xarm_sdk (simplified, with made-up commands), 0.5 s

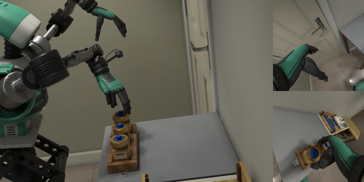R 419 -182 1033, 0 1 -100, 50 -86 -1, 80, tips 15 -1 124, 24 94 126, 6 94 126, -10 41 63, -22 39 59. L 424 169 1220, 0 0 -100, -100 0 0, 96, tips 15 12 123, 21 -106 124, 4 -106 125, -13 -107 122, -28 -104 102. Base. Camera 451 -1587 1623, 3 93 -36, 99 -8 -14
right.set_servo_cartesian([418.7, -181.9, 1032.6, -179.6, -0.5, 30.2])
right.set_gripper_position(706)
right.move_thumb(15.0, -0.6, 124.4)
right.move_index(23.5, 94.3, 125.8)
right.move_middle(6.3, 94.0, 125.6)
right.move_ring(-9.8, 41.0, 63.1)
right.move_little(-21.6, 39.4, 58.8)
left.set_servo_cartesian([424.4, 169.1, 1220.4, 179.9, 0.0, -90.0])
left.set_gripper_position(850)
left.move_thumb(15.1, 12.0, 123.1)
left.move_index(21.1, -105.7, 124.2)
left.move_middle(4.0, -106.2, 125.3)
left.move_ring(-12.5, -106.9, 121.5)
left.move_little(-28.1, -104.4, 102.2)
base.move(0.0, 0.0, 0.0)

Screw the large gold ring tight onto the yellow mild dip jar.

right.set_servo_cartesian([418.9, -182.1, 1114.3, -180.0, -0.4, 30.2])
right.set_gripper_position(832)
right.move_thumb(15.1, -7.9, 124.2)
right.move_index(23.5, 100.5, 125.7)
right.move_middle(6.2, 101.4, 125.4)
right.move_ring(-9.8, 40.4, 65.6)
right.move_little(-21.3, 39.5, 59.1)
left.set_servo_cartesian([424.1, 169.0, 1220.3, 180.0, 0.0, -90.0])
